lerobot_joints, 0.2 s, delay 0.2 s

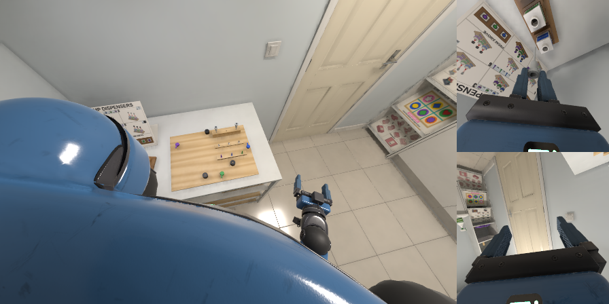R joints -3 -42 143 -1 -30 1, 392 -202 315, 94 4 -34, -4 100 0, 94. L joints 77 31 85 1 -96 -1, 217 797 270, 9 33 -94, -97 25 0, 23. Torso joints 800. Base. Camera 90 27 908, 44 19 -88, 40 -92 0
{"right_j1.pos": -2.8, "right_j2.pos": -42.3, "right_j3.pos": 142.6, "right_j4.pos": -1.2, "right_j5.pos": -30.4, "right_j6.pos": 1.2, "right_grip.pos": 100, "left_j1.pos": 77.0, "left_j2.pos": 31.3, "left_j3.pos": 84.9, "left_j4.pos": 0.7, "left_j5.pos": -96.2, "left_j6.pos": -1.0, "left_grip.pos": 24, "t1.pos": 800.1, "forward.pos": 0.0, "left.pos": 0.0, "turn_left.pos": 0.0}

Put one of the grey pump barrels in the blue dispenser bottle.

{"right_j1.pos": -2.5, "right_j2.pos": -42.2, "right_j3.pos": 142.6, "right_j4.pos": -0.6, "right_j5.pos": -30.5, "right_j6.pos": 0.7, "right_grip.pos": 100, "left_j1.pos": 80.3, "left_j2.pos": 34.4, "left_j3.pos": 74.9, "left_j4.pos": 0.2, "left_j5.pos": -89.3, "left_j6.pos": 0.1, "left_grip.pos": 1, "t1.pos": 800.1, "forward.pos": 0.0, "left.pos": 0.0, "turn_left.pos": 0.0}
